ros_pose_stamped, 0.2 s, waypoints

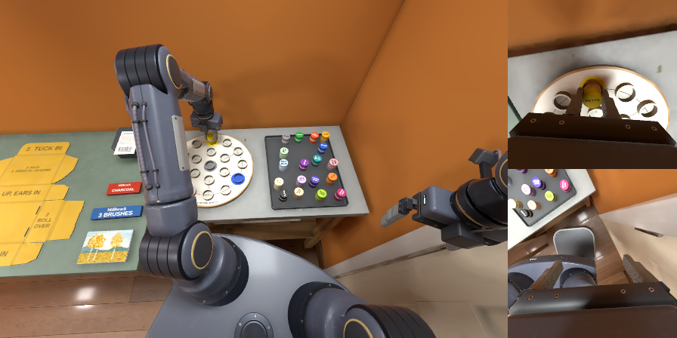R 261 -228 314, 0 0 -100, 0 -100 0, 110. L 507 411 47, 0 0 -100, 20 -98 0, 31. Base. Head 22 58. Camera 36 26 729, 49 20 -85, 38 -93 0
right_pose: {position: {x: 0.2614, y: -0.2280, z: 0.3136}, orientation: {x: -1.000, y: 0.000, z: 0.001, w: 0.000}}
right_gripper: {position: 0.1100}
left_pose: {position: {x: 0.5066, y: 0.4111, z: 0.0473}, orientation: {x: 0.995, y: 0.098, z: -0.002, w: 0.001}}
left_gripper: {position: 0.0306}
base: {forward: 0.0000, left: 0.0000, turn_left: 0.000}
head: {pan: 0.386, tilt: 1.015}

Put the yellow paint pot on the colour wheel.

right_pose: {position: {x: 0.2611, y: -0.2281, z: 0.3136}, orientation: {x: -1.000, y: 0.000, z: 0.000, w: 0.001}}
left_pose: {position: {x: 0.5066, y: 0.4109, z: 0.0463}, orientation: {x: 0.995, y: 0.098, z: -0.002, w: 0.001}}
left_gripper: {position: 0.0436}
base: {forward: -0.0002, left: 0.0000, turn_left: 0.000}
head: {pan: 0.385, tilt: 1.014}
